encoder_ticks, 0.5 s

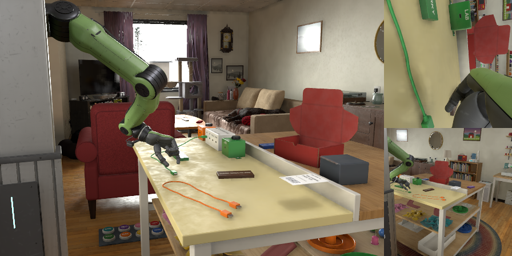R joints -42 46 104 -105 84, 47 -519 42, -72 -16 -68, 15 -99 7, 18, tips 15 24 125, 15 70 126, 6 43 74, -10 40 66. Torso joints 801. Base. Camera -1172 -136 387, 92 -35 -17, -36 -93 -1
1569,2570,3227,854,3009,18,15,24,125,15,70,126,6,43,74,-10,40,66,801,0,0,2048

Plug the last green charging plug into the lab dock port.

1592,2540,3156,916,3006,17,15,24,125,15,69,125,6,43,74,-10,41,66,801,0,0,2048
